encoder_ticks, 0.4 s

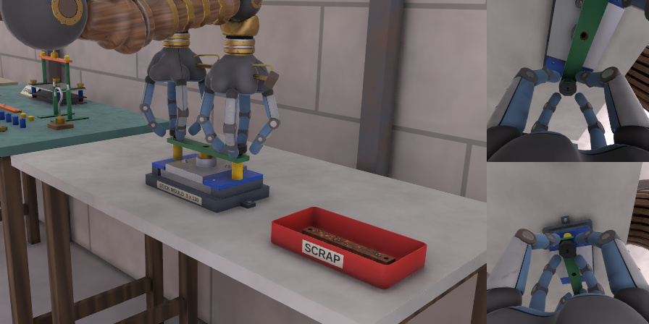R joints 28 7 -36 93 4 -99 -116, 579 -203 122, 0 0 -100, -57 82 0, 49, tips 0 -34 179, 34 0 179, 0 34 179, -34 0 178. L joints -3 14 -30 84 7 -97 95, 578 -7 123, 0 0 -100, -47 -88 0, 49, tips 0 35 179, 34 0 179, 0 -34 179, -35 0 179. Torso joints 644. Camera -178 -999 392, 67 69 -27, 72 -69 2
2366,2124,1641,3111,2094,924,727,49,0,-34,179,34,0,179,0,34,179,-34,0,178,2017,2210,1709,3009,2129,950,3125,49,0,35,179,34,0,179,0,-34,179,-35,0,179,644

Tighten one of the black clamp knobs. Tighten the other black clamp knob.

2387,2128,1616,3109,2098,923,317,39,0,-27,179,26,0,179,0,27,179,-28,0,178,1966,2206,1773,3007,2113,946,3525,39,0,27,179,27,0,179,0,-28,179,-27,0,179,644
